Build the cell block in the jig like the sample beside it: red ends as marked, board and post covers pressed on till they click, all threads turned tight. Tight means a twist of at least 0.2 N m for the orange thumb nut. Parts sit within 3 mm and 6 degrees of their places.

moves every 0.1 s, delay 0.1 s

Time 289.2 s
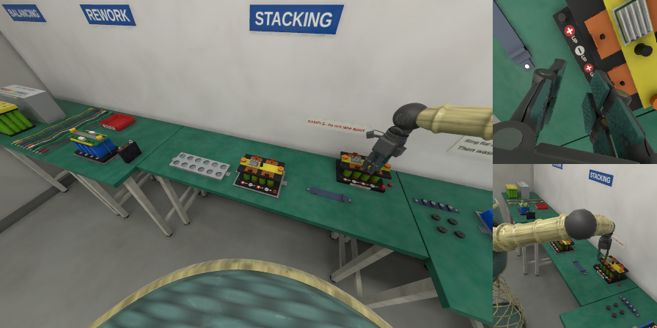C545 R637626371499600501591501542032e670526263

R554498500500492499500e510514486
R553498499500492499500e509514488
R553500500500492499500e508513491
R552502500500492499500e506512495
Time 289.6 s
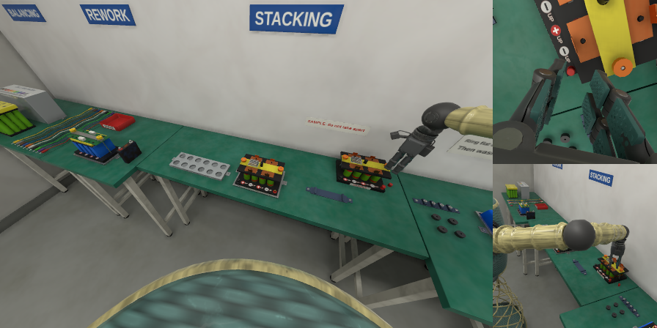C545 R661625371499600500584501554032e675532256

R547508500500492499500e505513498
R533523500500495499500
R518538500500497499500
R506543501
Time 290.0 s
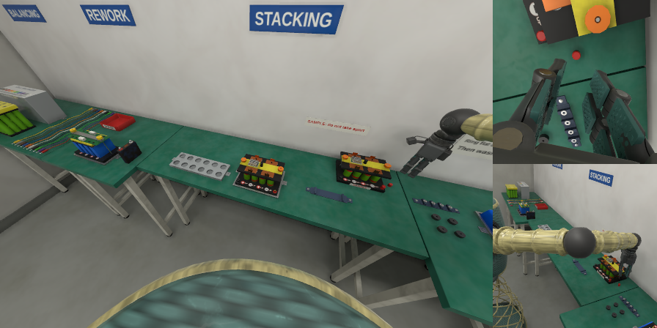C545 R682633370499600500578501563032e678538255

R500540501e501513510
R498529500
R499517500
R499507500
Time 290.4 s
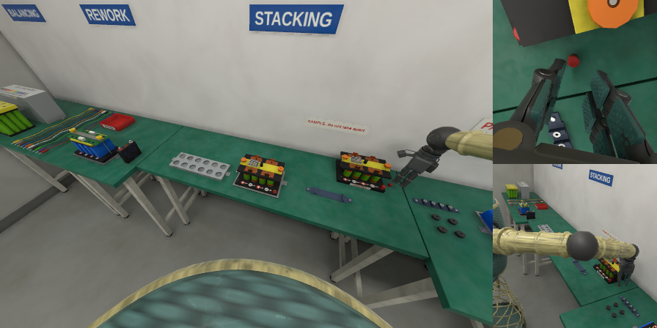C545 R683648370500600500577500563032e678543259

R498501500
hold
hold
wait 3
R499498500
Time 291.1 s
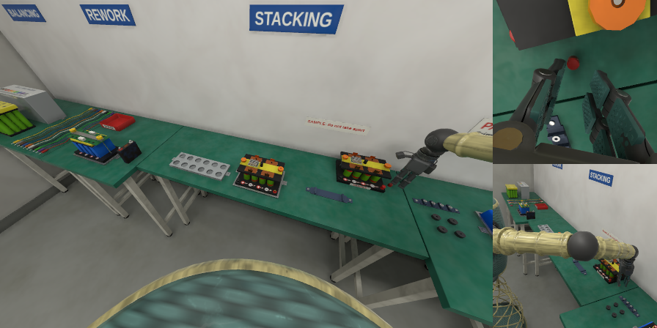C545 R683650370500600500577500563032e678544260

hold
hold
hold
R497503499
R495507497
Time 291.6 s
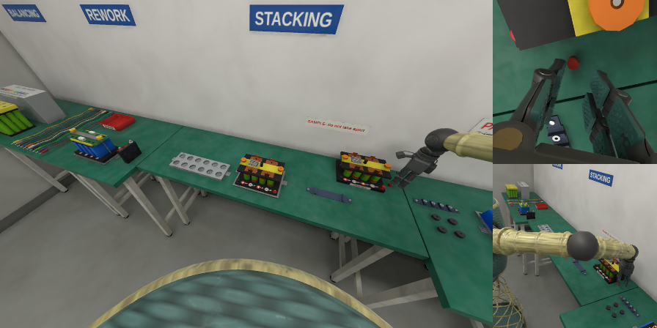C545 R683649370500600500577500563032e678543260

R495512497
R497515498
R498513499
R499509500
